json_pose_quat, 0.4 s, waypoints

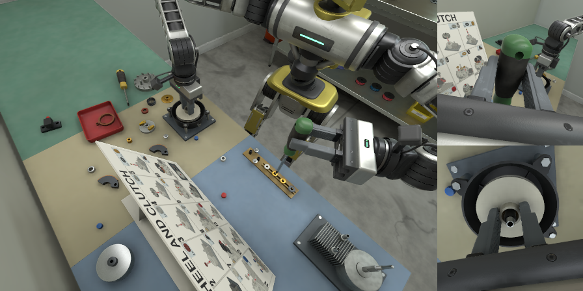R 400 -230 62, 0 0 -100, -18 -98 0, 25. L 455 131 281, 34 -94 -6, -94 -34 0, 31. Base. Camera 742 151 594, -46 -32 -83, -63 77 5
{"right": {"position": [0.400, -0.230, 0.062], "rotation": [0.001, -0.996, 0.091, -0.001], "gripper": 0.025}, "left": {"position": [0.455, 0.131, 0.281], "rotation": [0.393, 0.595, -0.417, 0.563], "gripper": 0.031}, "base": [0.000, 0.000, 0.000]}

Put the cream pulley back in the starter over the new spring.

{"right": {"position": [0.400, -0.230, 0.053], "rotation": [0.001, -0.996, 0.090, -0.001], "gripper": 0.020}, "left": {"gripper": 0.000}}
